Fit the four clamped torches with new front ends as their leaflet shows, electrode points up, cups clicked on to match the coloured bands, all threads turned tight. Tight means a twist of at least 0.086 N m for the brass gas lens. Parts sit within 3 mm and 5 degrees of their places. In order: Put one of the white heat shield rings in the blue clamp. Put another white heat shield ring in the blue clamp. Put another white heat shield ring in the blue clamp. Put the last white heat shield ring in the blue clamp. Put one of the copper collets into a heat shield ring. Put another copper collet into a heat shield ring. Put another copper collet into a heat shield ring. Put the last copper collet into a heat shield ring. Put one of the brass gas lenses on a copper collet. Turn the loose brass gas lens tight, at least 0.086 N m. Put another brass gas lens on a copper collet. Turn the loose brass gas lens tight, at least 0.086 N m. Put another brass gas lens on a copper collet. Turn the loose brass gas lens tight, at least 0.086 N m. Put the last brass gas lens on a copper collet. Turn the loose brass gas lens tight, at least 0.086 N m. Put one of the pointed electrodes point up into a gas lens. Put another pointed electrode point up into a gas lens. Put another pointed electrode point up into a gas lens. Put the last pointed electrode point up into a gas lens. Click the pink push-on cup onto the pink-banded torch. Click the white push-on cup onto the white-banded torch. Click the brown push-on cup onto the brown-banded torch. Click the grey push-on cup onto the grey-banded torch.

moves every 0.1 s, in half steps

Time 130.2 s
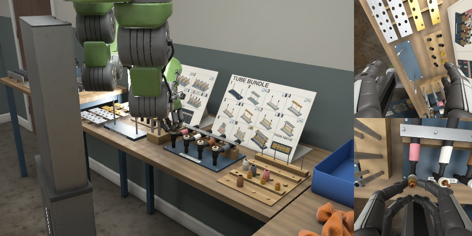C521 R497648598500600500578500437014t518485647i518514646m482507644r482492644e490590521 L439619666500600500592500540126t518574647i518426647m482426647r482574647e438581592

R490498513500624500500t500507498i500492497m500499500r500501500
R494498515500624500500t500508497i500490496m500498499r500502499
R498498515501624498500
R501498514501624498500i500491497m500499500r500501500
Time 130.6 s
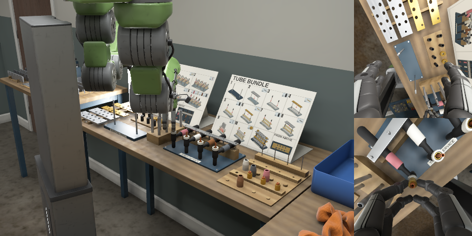C521 R495648602500600499491500400013t518485647i518514646m482506643r482492643e489590525 L439620666500600500592500540126t518574647i518426647m482426647r482574647e438581592

R505498515503622499500t501506497i500492497
R509498512502622501500m500500501
R513498510500622500500t501506498r500499500
R517498507500624500500r500501500
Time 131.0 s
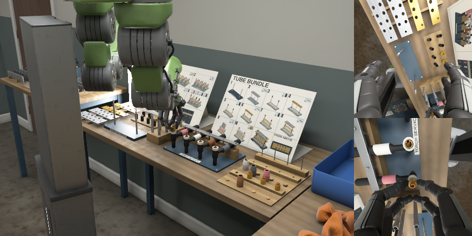C521 R496648605500600500425500434013t518485646i518514646m482507644r482492644e490591528 L439620666500600500592500540126t518574647i518426647m482426647r482574647e438581592

R519498504500624500500t500507498i500491497m500499499
R519498500500624500500
R519498495500622500500t500505498i500492497m500501499r500499500
R518498490501622498500t500503499i500494498m500503501r500497501
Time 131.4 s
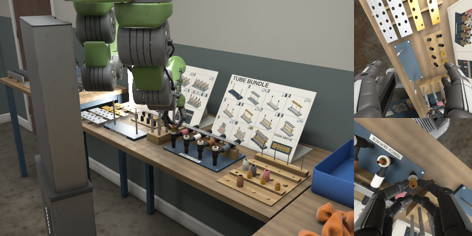C521 R501648606500600500403500525014t518486646i518515647m482507644r482492644e492591529 L439620666500600500592500540126t518574647i518426647m482426647r482574647e438581592

R517498487500622500500i500495498m500504501r500496501
R515498483500624500500m500503501
R511498481500622500500i500493497m500500501r500499500
R508500479500622500500t500505498i500490496m500497499r500503499
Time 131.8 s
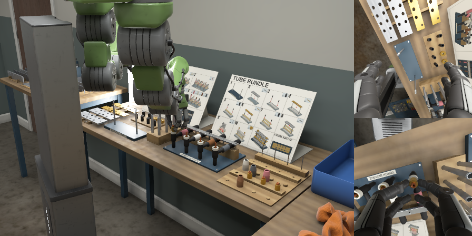C521 R504648604500600500457500590014t518486646i518516647m482510645r482489645e493594527 L439620666500600500592500540126t518574647i518426647m482426647r482574647e438581592

R503498479500622500500t500506498i500488496m500495498r500505498
R502498478500624500500
R496498479500622500500i500490496m500498499r500502499
R493498480500622500500t500505498i500491497m500501500r500500501
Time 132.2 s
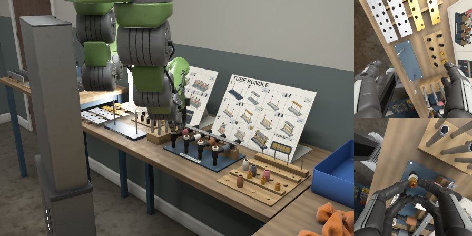C521 R504648600500600500541500591013t518486647i518515646m482507643r482492643e493598524 L439619666500600500592500540126t518574647i518426647m482426647r482574647e438581592

R491498483500596500500t500502499i500496499m500501500r500500501
R494498490500550500500t500501500i500500501m500499500r500500499
R499498495500516500500t500499500i500501500m500501500r500499499
Rt500498500i500501500r500498500
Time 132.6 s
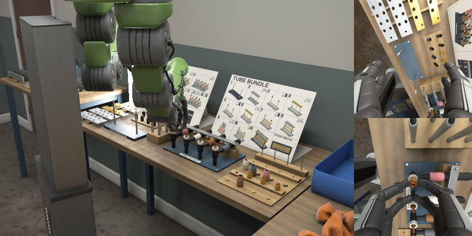C521 R503648598500600500569500572016t518485647i518517647m482507643r482491643e493599523 L439620666500600500592500540126t518574647i518426647m482426647r482574647e438581592

Ri500502499m500503500r500497500
Rt500497499i500503499m500503500r500497500
Rt500497500m500505501r500496501
Rm500507502r500494502
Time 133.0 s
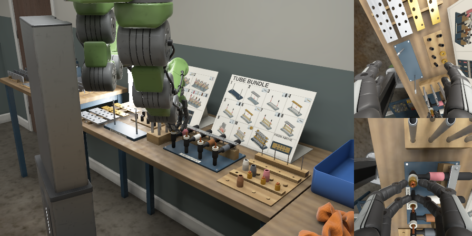C521 R503648598500600500569500572022t518481646i518519646m482512644r482488644e493599523 L439619666500600500592500540126t518574647i518426647m482426647r482574647e438581592

Rm500507502r500494502
Rm500506502r500495502
R502498501500474500500r500496501
R505498508500428500500
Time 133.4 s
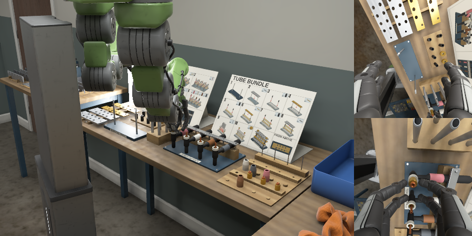C521 R503648599500600500559500581023t518481647i518520646m482518646r482482646e493599523 L439619666500600500592500540126t518574647i518426647m482426647r482574647e438581592

R506498513500392500500m500502501r500498501
R505498515500380500500
R501500514500378500500m500501500
R496498514500378500500
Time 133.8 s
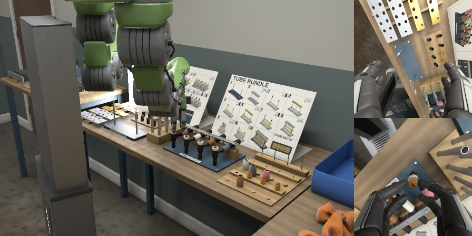C521 R504648602500600499490501599023t518481647i518520646m482519647r482480647e493596526 L439620666500600500592500540126t518574647i518426647m482426647r482574647e438581592

R492498514502378501500
R488498512502378501500
R485498510500378500500
R483496509501378498500
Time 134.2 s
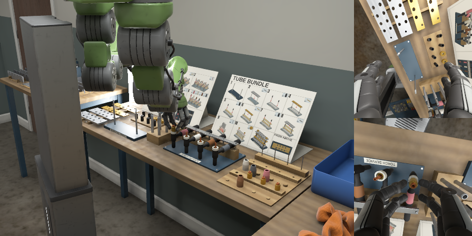C521 R502648606500600500412500548023t518481647i518520646m482519646r482480647e493592529 L439619666500600500592500540126t518574647i518426647m482426647r482574647e438581592

R482498503500378500500
R480500498500378500500
R480498495500378500500
R480498490500378500500
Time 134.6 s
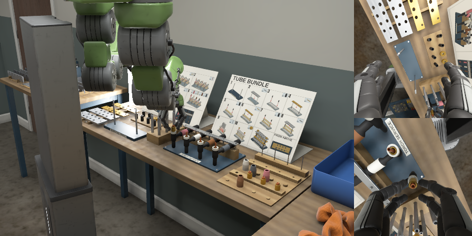C521 R498648606500600500407500464023t518481647i518520646m482519646r482480647e491591529 L439620666500600500592500540126t518574647i518426647m482426647r482574647e438581592

R483498485500378500500
R487498483500378500500
R490498482500378500500
R492498482500378500500
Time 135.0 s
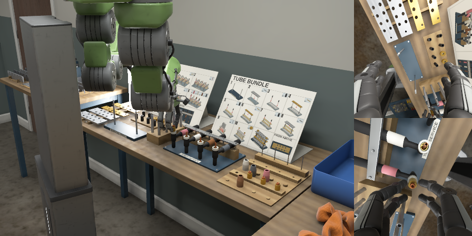C521 R495648604500600500457500410023t518481647i518520646m482519646r482480647e489591526 L439619666500600500592500540126t518574647i518426647m482426647r482574647e438581592

R496500479500378500500
R500500477500378500500
R504498477500378500500
R508498479500378500500
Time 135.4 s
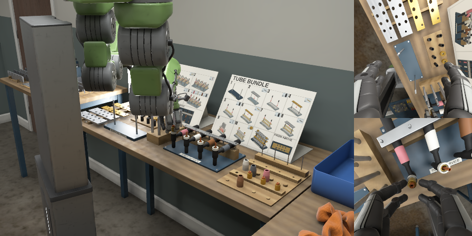C521 R496648599500600500550500413023t518481647i518520646m482519646r482480647e489592522 L439619666500600500592500540126t518574647i518426647m482426647r482574647e438581592

R512498484500378500500
R514498488500378500500
R516498489500378500500
R517500491498378499500
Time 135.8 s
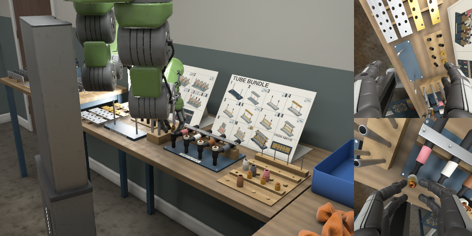C521 R499648597500600500598500482023t518481647i518520646m482519646r482480647e490590520 L439620666500600500592500540126t518574647i518426647m482426647r482574647e438581592

R518498497500378500500
R518498501500378500500
R513498501500404500500t500505500i500496500m500495500r500506500
R506498501500450500500
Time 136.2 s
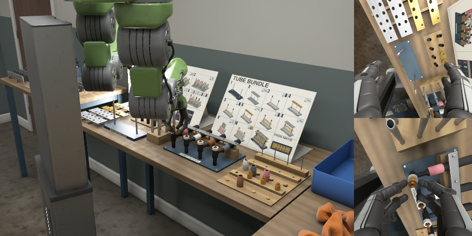C521 R502648598500600500585500553019t518483647i518518646m482517646r482483647e492586521 L439619666500600500592500540126t518574647i518426647m482426647r482574647e438581592

R500498500500484500500i500496500
Rt500502499i500499500r500502499e499464502
R499498497t500506497i500493497m500493497r500508496
Rt500510496i500487495m500487495r500513494
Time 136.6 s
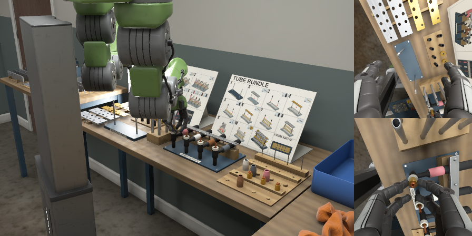C521 R502648598500600500583500555014t518485646i518515646m482512645r482490645e492585521 L439619666500600500592500540126t518574647i518426647m482426647r482574647e438581592

Rt500512495i500484493m500485493r500515493
Re500474500
Rt500507497i500492497m500499499r500501500e500474500
Rt500505498i500496499m500502501r500498501
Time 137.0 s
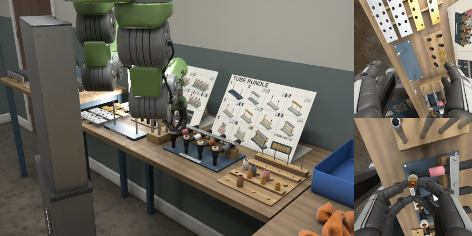C521 R502648598500600500583500555013t518486646i518514645m482507643r482494643e492583521 L439619666500600500592500540126t518574647i518426647m482426647r482574647e438581592

Rm500502501
hold
R496498495500526500500
R488498493500572500500
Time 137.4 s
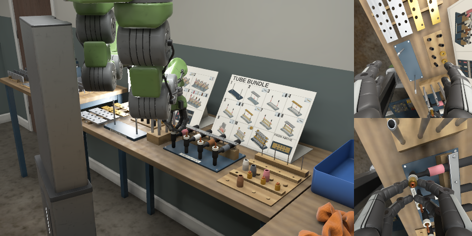C521 R501648598500600500590500544014t518485646i518515646m482508644r482493643e492583521 L439619666500600500592500540126t518574647i518426647m482426647r482574647e438581592

R483498493500608500500i500494498m500499500r500501500
R481498496501622498500t501507498i500492497m500497499r500503500
R482498499501624498500t501508497i500490496m500496498r500504498
R482498503502624501500t501509496i500489495m500495497r500505497
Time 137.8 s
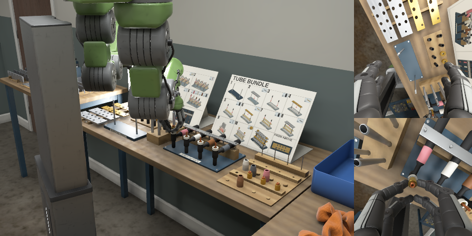C521 R498648597500600500593500462013t518485646i518514645m482507643r482494643e490587520 L439619666500600500592500540126t518574647i518426647m482426647r482574647e438581592

R484500507502622501500t500510496
R487498511500622500500t500511496i500487495m500493498r500506498
R490498513500624500500t500512495i500486494m500492497r500508497
R494498515500624500500t500513495i500485494m500491497
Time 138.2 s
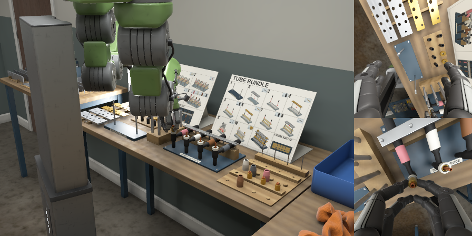C521 R495648600500600500531500405012t518486646i518514645m482506643r482495643e489589523 L439620666500600500592500540126t518574647i518426647m482426647r482574647e438581592

R498498515500624500500t500511496i500486495m500493497r500507497
R503498514500622500500i500488496m500495498r500506498
R506498513500622500500t500509497i500489496m500496498r500504499
R510500511501624498500t501507498i500491497m500499500r500502500
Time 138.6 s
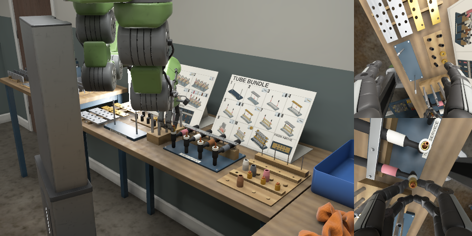C521 R495648604500600500448500415013t518486647i518514646m482507644r482494644e490590526 L439620666500600500592500540126t518574647i518426647m482426647r482574647e438581592

R513500510501624498500t501505498i500494498m500501500r500499500
R515500506500624500500t501504499i500496499m500502501r500498501
R518500501500624500500t500503499i500497499m500503501r500497501
R520500498500624500500i500498499m500503501r500497501
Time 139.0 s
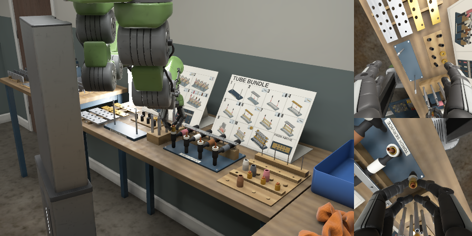C521 R499648606500600500401500486014t518486647i518515646m482509645r482492645e491590529 L439620666500600500592500540126t518574647i518426647m482426647r482574647e438581592

R519500495500622500500t500502499m500504501r500497501
R518498492502622501500i500498499r500497501
R516498489500622500500
R514500485500624500500t500504498i500494498m500498499r500502499
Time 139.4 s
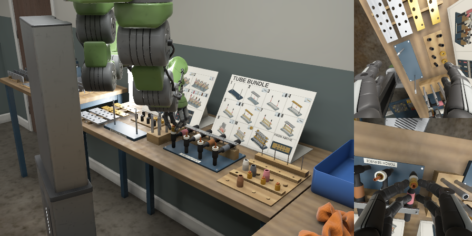C521 R503648605500600500425500566015t518486647i518516646m482512645r482489645e493592529 L439619666500600500592500540126t518574647i518426647m482426647r482574647e438581592

R510498483500624500500t500505498i500490497m500494498r500506498
R508500479500622500500t500507497i500489496m500493497r500507497
R505498480501622498500t500508497i500488495m500493497r500507497
R501498479501622498500t500507498i500489497m500496499r500504499
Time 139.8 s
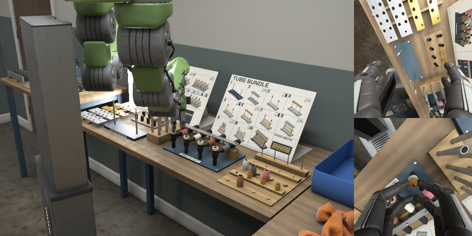C521 R504648602500600500491500600013t518486646i518515646m482507643r482494643e493596526 L439620666500600500592500540126t518574647i518426647m482426647r482574647e438581592

R496498479500622500500i500491497m500498500r500502499
R493498480500622500500t500506498
R493500484500598500500t500503499i500496499m500499500r500501500
R494500490500552500500t500500499i500500499m500500499r500501500
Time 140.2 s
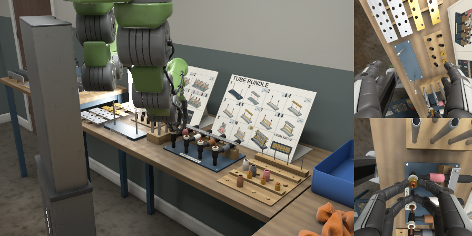C521 R503648599500600500569500572014t518486647i518515646m482508644r482494644e493599523 L439619666500600500592500540126t518574647i518426647m482426647r482574647e438581592

Rt500499500i500501500m500501500r500499500
Rt500499500i500502500m500502500r500498500
Rt500498500i500502500m500502500r500497500
R499498497t500497500i500503500m500503500r500497500
Rm500503500r500497500
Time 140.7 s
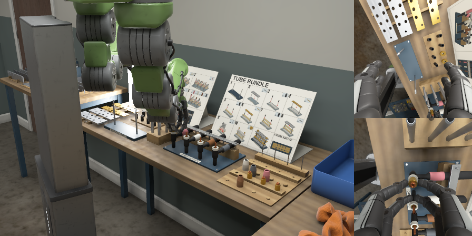C521 R503649598500600500571500571019t518483647i518518646m482510644r482491644e492599523 L439619666500600500592500540126t518574647i518426647m482426647r482574647e438581592

Rt500498500i500501500m500506501r500493501
Rm500506502r500492502
Rm500506502r500493502
R502498501500474500500i500500501m500504502r500495502
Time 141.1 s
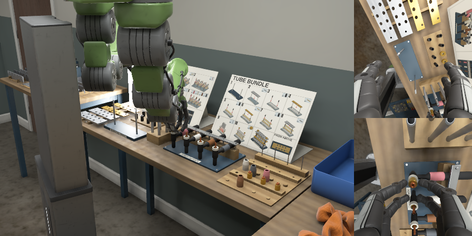C521 R503649598500600500571500571022t518481647i518519646m482516645r482484646e492599523 L439620666500600500592500540126t518574647i518426647m482426647r482574647e438581592

R506498506500428500500m500503501r500497501
R507498511500392500500
R505498515500376500500
R501498517500374500500
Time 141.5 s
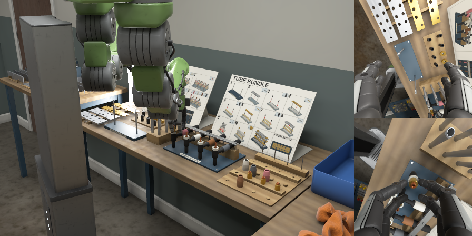C521 R504649600500600500524500597022t518481647i518519647m482519646r482481647e493596525 L439619666500600500592500540126t518574647i518426647m482426647r482574647e438581592

R497496517502376501500
R492498514500376500500
R488498512500376500500
R485498510500374500500
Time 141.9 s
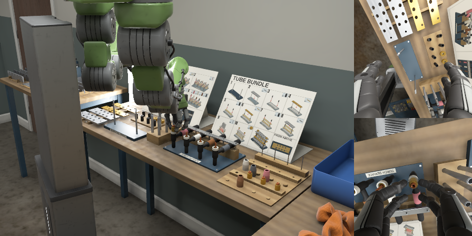C521 R503649605500600500432500573022t518481647i518519647m482519646r482481647e493593528 L439619666500600500592500540126t518574647i518426647m482426647r482574647e438581592

R483498506500374500500
R480498502500376500500
R480498498502376501500
R481498493502376501500
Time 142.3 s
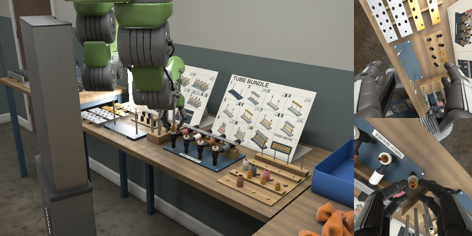C521 R499648606500600500400500494022t518481647i518519647m482519646r482481647e491591529 L439620666500600500592500540126t518574647i518426647m482426647r482574647e438581592

R482498492500376500500
R484498488500376500500
R486498485500374500500
R489500479500374500500
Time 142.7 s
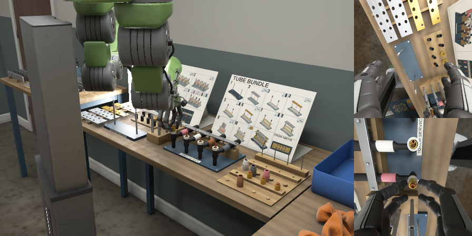C521 R496648604500600500441500419022t518481647i518519647m482519646r482481647e490590527 L439620666500600500592500540126t518574647i518426647m482426647r482574647e438581592

R492498479501376498500
R497498477500376500500
R502498478500376500500
R504498481500402500500
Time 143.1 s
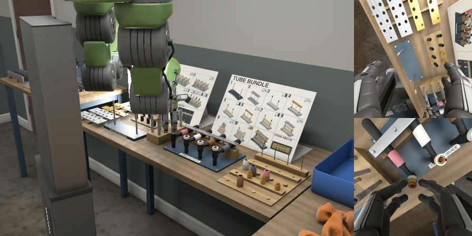C521 R495648600500600500525500403022t518481647i518519647m482519646r482481647e489591523 L439619666500600500592500540126t518574647i518426647m482426647r482574647e438581592

R502500489500448500500
hold
hold
hold
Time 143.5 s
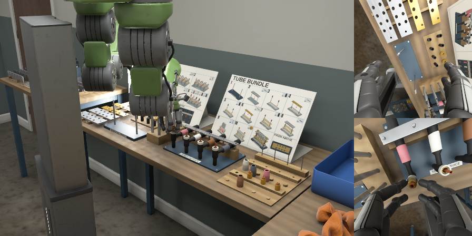C521 R495649600500600500547500412022t518481647i518519647m482519646r482481647e489591522 L439620666500600500592500540126t518574647i518426647m482426647r482574647e438581592

Rt500505500i500494500m500495500r500505500
hold
Rt500505500i500494500m500495500r500505500
Rt500502499i500498499m500499499r500502499
Rt500505498i500493497m500495498r500506498
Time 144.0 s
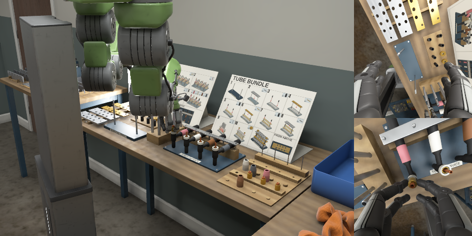C521 R495648600500600500547500412015t518484647i518515647m482514647r482486647e489591522 L439619666500600500592500540126t518574647i518426647m482426647r482574647e438581592

Rt500509496i500488495m500490496r500510496
Rt500510496i500487495m500489496r500511496
Rt500511496i500486495m500491497r500509497
R497498501500526500500r500505498
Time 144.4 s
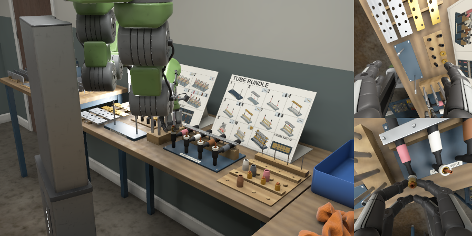C521 R495649600500600500547500412013t518485646i518514646m482507643r482494643e489591522 L439620666500600500592500540126t518574647i518426647m482426647r482574647e438581592

R496498507500572500500
R497498512500608500500i500486494
R500498516500622500500
R504498516501624498500
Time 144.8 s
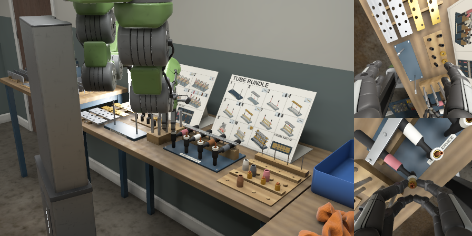C521 R495649602500600500495500400012t518485647i518513647m482506644r482494644e489591525 L439620666500600500592500540126t518574647i518426647m482426647r482574647e438581592

R508498514501624498500
R512498512500624500500
R515498509502624501500
R519498504500624500500
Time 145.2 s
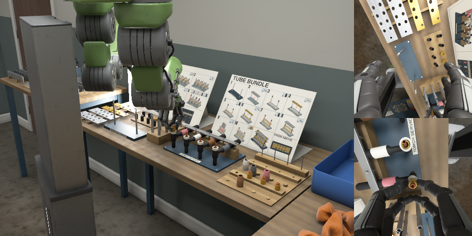C521 R497649606500600500414500449012t518486647i518514647m482506644r482494644e490591529 L439620666500600500592500540126t518574647i518426647m482426647r482574647e438581592

R519496500501624498500
R518498497500624500500
R518498492500624500500
R518496490500624500500
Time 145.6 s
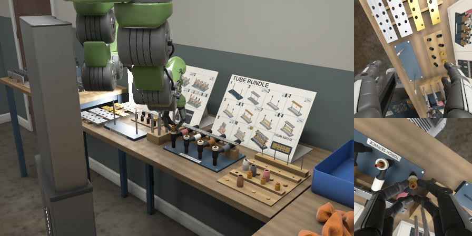C521 R501649606500600500406500534013t518486646i518515647m482506644r482494644e492592529 L439619666500600500592500540126t518574647i518426647m482426647r482574647e438581592

R517496487501624498500
R512498484501624498500
R510498480500624500500
R508498479500624500500
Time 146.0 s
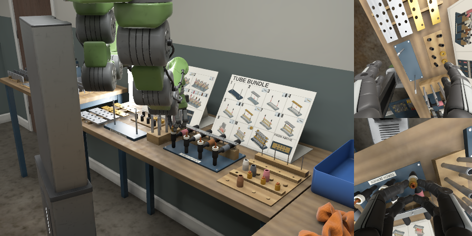C521 R503648604500600500455500590013t517486646i518515647m482506644r482494644e493595527 L439620666500600500592500540126t518574647i518426647m482426647r482574647e438581592

R502498478500624500500
R498498480500598500500t501504498i500492497m500498499r500502499
R494498487500552500500t501500500i500501500m500499500r500501500
R494498494500516500500t500499500i500502500m500501500r500499500
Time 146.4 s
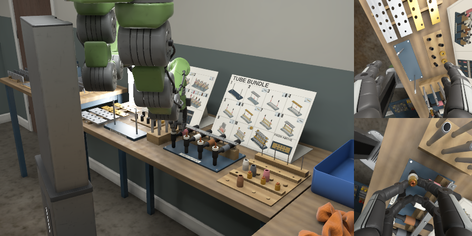C521 R505648600500600500530500595013t517486646i518515647m482507644r482493644e493598524 L439619666500600500592500540126t518574647i518426647m482426647r482574647e438581592

Rt500498500i500502500m500502500r500498500
Rt500498500i500502500m500503500r500498500
Rt500497500i500502500m500503500r500497500
Rt500497500i500503500m500507501r500492501
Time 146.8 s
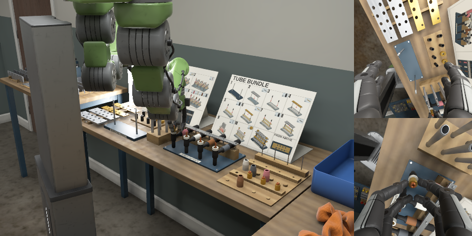C521 R504648600500600500531500595019t518483647i518518647m482509644r482491644e493598524 L439620666500600500592500540126t518574647i518426647m482426647r482574647e438581592

Rt501497500i500502500m500508502r500491502
Rm500507502
Rm500505502r500495502
R499498502500474500500
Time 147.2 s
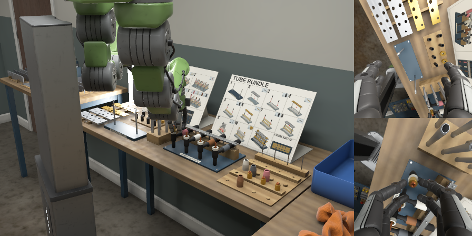C521 R504648600500600500531500595024t518480647i518520647m482517646r482483646e493598524 L439619666500600500592500540126t518574647i518426647m482426647r482574647e438581592

R499498509500426500500
R501498510500418500500m500501500
R500498504500450500500
Rm500501500
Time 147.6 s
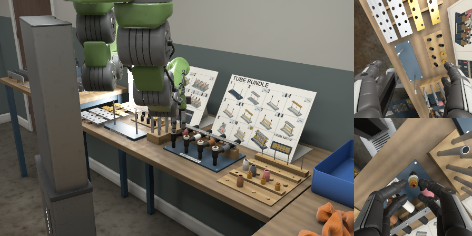C521 R504648602500600500488500599024t518480647i518520647m482519647r482481647e493596526 L439620666500600500592500540126t518574647i518426647m482426647r482574647e438581592

hold
hold
Rt500505500i500494500m500495500r500505500
hold
Rt500505500i500494500m500495500r500506500
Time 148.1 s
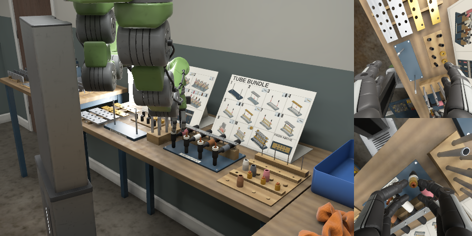C521 R504648602500600500487500599017t518484647i518517647m482516647r482484647e493596526 L439619666500600500592500540126t518574647i518426647m482426647r482574647e438581592

Rt500505500i500499499m500495500r500506500
Rt500501500m500495500r500506500
Rm500495500r500506500
Rm500495500r500506500
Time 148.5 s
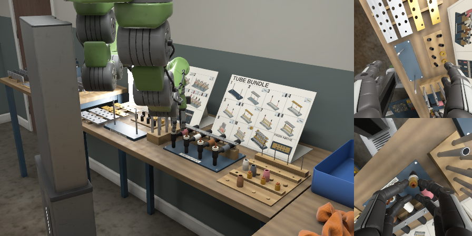C521 R504648602500600500487500599016t518485647i518517647m482511647r482491647e493596526 L439619666500600500592500540126t518574647i518426647m482426647r482574647e438581592

Rm500495500r500505500
Ri500499500m500495500
Rt500516493i500479491m500481489r500520488
Rt500529484i500461477m500464473r500537472
Rt500537475i500451462m500454458r500546456
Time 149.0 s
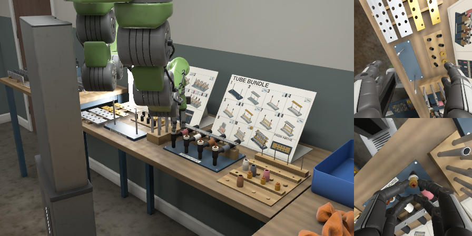C521 R504649602500600500487500599011t518488646i518515646m482505645r482496645e493596526 L439619666500600500592500540126t518574647i518426647m482426647r482574647e438581592

Rm500455460r500545458
hold
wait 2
R498496492500542500500
R498498485502584501500
